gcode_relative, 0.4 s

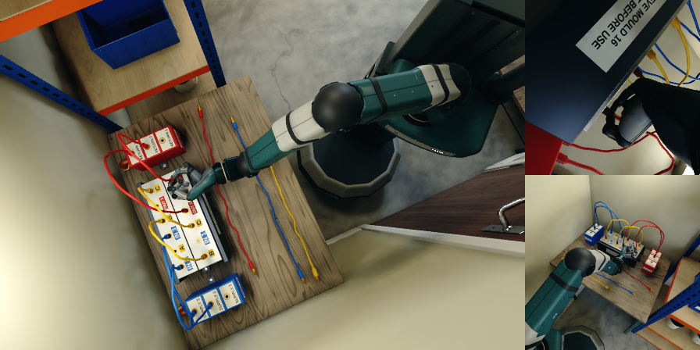R 551 -564 134, 11 -99 2, 99 12 9, 0, tips 17 36 107, 18 57 110, 7 45 62. Base. Camera 522 -269 1032, -11 -6 -99, -42 91 -1

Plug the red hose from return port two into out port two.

G91 G1 X-0.5 Y1.4 Z-2.1 A0.0 B0.0 C0.0 S0.0
